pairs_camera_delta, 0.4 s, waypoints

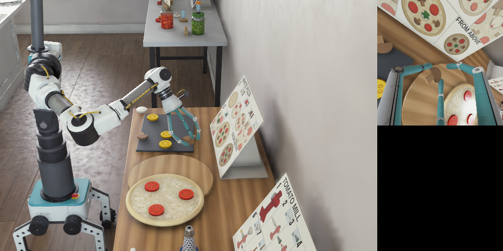R 16 57 1811, 50 84 19, 0 22 -98, 45, tips 0 -31 199, 23 13 199, -25 17 199. Base. Camera 1066, 0 -86 -50

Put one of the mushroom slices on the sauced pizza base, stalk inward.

position x=-19 y=+80 z=-140 rotation rx=-2.7 ry=+9.0 rz=-1.0 grip=-4 thumb thumb_x=+0 thumb_y=+2 thumb_z=-1 index index_x=+0 index_y=+0 index_z=+0 middle middle_x=+2 middle_y=-3 middle_z=-1 | base forward=+0 left=+0 turn_left=+0.0
